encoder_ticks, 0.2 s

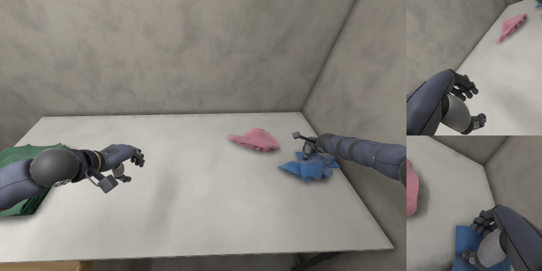R joints 75 43 -120 49 64 -25 67, 667 -491 833, 3 -1 -100, 88 -47 3, 40, tips 15 19 124, 21 75 125, 4 74 125, -13 75 122, -28 77 109. L joints 41 74 -52 137 46 -56 42, 439 215 1033, 12 -6 -99, -90 42 -13, 39, tips 15 -20 124, 21 -74 125, 4 -74 125, -13 -75 122, -28 -78 109. Torso joints 780. Base. Head 0 45. Camera 131 0 1494, 71 0 -71, 0 -100 0
2899,2542,688,2601,2777,1760,2812,40,15,19,124,21,75,125,4,74,125,-13,75,122,-28,77,109,2512,2887,1452,3605,2572,1414,2524,39,15,-20,124,21,-74,125,4,-74,125,-13,-75,122,-28,-78,109,780,0,0,2048,2047,2560

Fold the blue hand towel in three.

2891,2537,689,2595,2746,1762,2847,40,14,20,125,21,75,125,4,74,125,-13,75,122,-28,76,109,2512,2887,1452,3604,2572,1414,2524,40,15,-20,124,21,-75,125,4,-74,125,-13,-76,122,-28,-77,109,780,0,0,2048,2047,2560
